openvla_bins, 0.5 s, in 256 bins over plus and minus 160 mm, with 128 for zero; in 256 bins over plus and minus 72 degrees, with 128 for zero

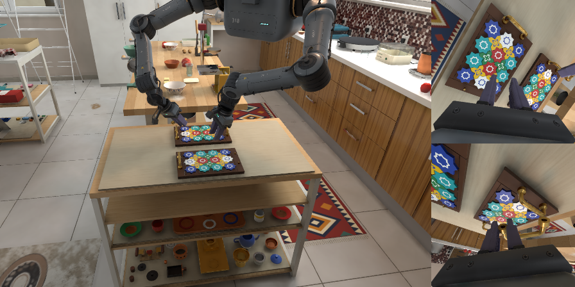R -165 -102 1456, 53 54 66, -74 -8 66, 19. L -3 -40 1279, -31 72 62, -50 -68 54, 29. Base. Camera 785, 2 -86 -51

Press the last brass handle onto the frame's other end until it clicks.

176 132 104 155 176 129 36 125 79 179 144 80 107 79 128 128 128
